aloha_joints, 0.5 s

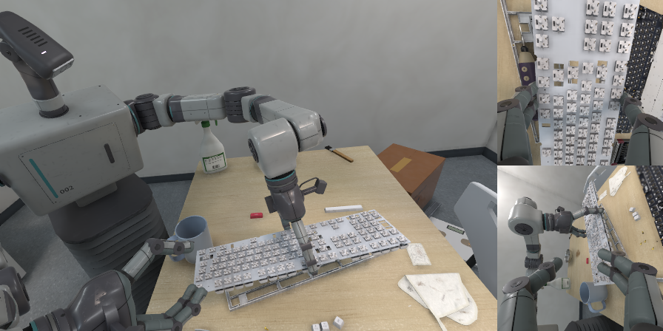R joints 77 3 -13 75 84 -96 111, 745 9 261, -7 93 -35, 40 -30 -86, 52, tips 0 -35 146, 12 34 146, -12 34 146. L joints 111 37 -84 65 -100 85 -6, 782 236 143, 26 2 -97, 80 -57 21, 115, tips 0 67 146, 12 -65 147, -12 -65 147. Torso joints 113. Camera 1000 -61 581, -65 55 -53, 69 71 -11
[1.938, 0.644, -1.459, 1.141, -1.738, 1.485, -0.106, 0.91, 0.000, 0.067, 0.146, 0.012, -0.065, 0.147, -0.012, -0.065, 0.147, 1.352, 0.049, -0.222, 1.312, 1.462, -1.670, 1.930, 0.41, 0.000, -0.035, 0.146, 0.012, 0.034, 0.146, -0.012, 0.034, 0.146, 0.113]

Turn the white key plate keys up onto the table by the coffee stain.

[1.941, 0.726, -1.376, 1.458, -1.718, 1.403, 0.127, 0.80, 0.000, 0.020, 0.145, 0.012, -0.028, 0.149, -0.012, -0.029, 0.149, 1.351, 0.049, -0.223, 1.312, 1.462, -1.669, 1.929, 0.41, 0.000, -0.035, 0.146, 0.012, 0.033, 0.147, -0.012, 0.033, 0.147, 0.113]
